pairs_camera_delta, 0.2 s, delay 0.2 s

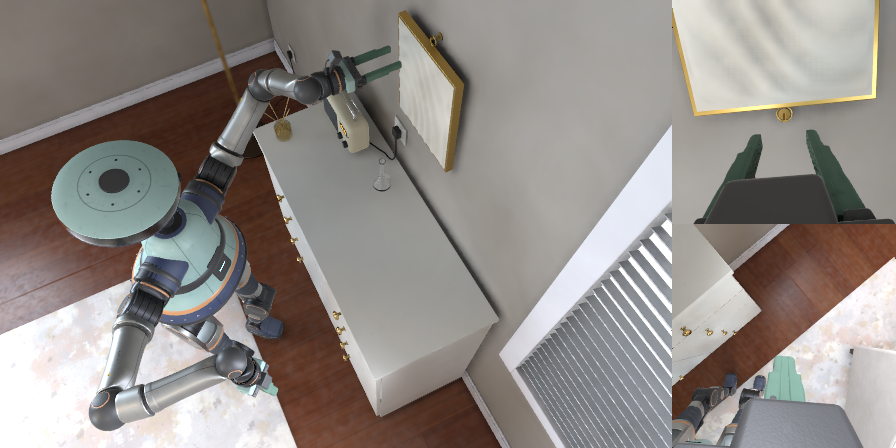R -162 425 1380, 31 52 80, -35 84 -41, 0. L 138 -415 1349, 91 -39 14, -41 -79 45, 48. Camera 1710, -7 -47 -88

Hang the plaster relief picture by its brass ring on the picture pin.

done
